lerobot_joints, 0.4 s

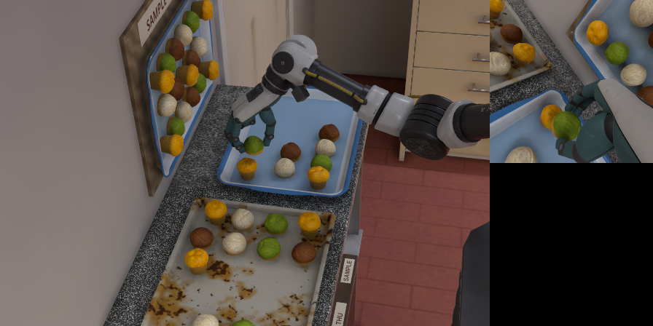R joints 42 31 65 47 -79 -37, 591 -431 82, 0 0 -100, 90 43 0, 39, tips 15 20 124, 23 73 125, 6 73 125, -10 41 60, -21 41 54. Torso joints 394. Base. Camera 237 817 1112, 22 -73 -64, -97 -24 -6
{"j1.pos": 41.9, "j2.pos": 30.7, "j3.pos": 64.9, "j4.pos": 46.6, "j5.pos": -79.3, "j6.pos": -37.2, "grip.pos": 40, "thumb_x.pos": 15.2, "thumb_y.pos": 19.7, "thumb_z.pos": 124.1, "index_x.pos": 23.2, "index_y.pos": 73.4, "index_z.pos": 124.8, "middle_x.pos": 6.4, "middle_y.pos": 73.5, "middle_z.pos": 124.9, "ring_x.pos": -9.6, "ring_y.pos": 41.0, "ring_z.pos": 59.7, "little_x.pos": -21.4, "little_y.pos": 40.9, "little_z.pos": 53.7, "t1.pos": 393.6, "forward.pos": 0.0, "left.pos": 0.0, "turn_left.pos": 0.0}

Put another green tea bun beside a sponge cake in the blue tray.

{"j1.pos": 48.7, "j2.pos": 31.2, "j3.pos": 50.2, "j4.pos": 46.6, "j5.pos": -75.0, "j6.pos": -45.7, "grip.pos": 25, "thumb_x.pos": 15.4, "thumb_y.pos": 24.7, "thumb_z.pos": 123.4, "index_x.pos": 22.9, "index_y.pos": 70.9, "index_z.pos": 124.5, "middle_x.pos": 6.4, "middle_y.pos": 71.1, "middle_z.pos": 124.3, "ring_x.pos": -9.6, "ring_y.pos": 41.1, "ring_z.pos": 59.6, "little_x.pos": -20.9, "little_y.pos": 40.1, "little_z.pos": 54.4, "t1.pos": 393.6, "forward.pos": 0.0, "left.pos": 0.0, "turn_left.pos": 0.0}
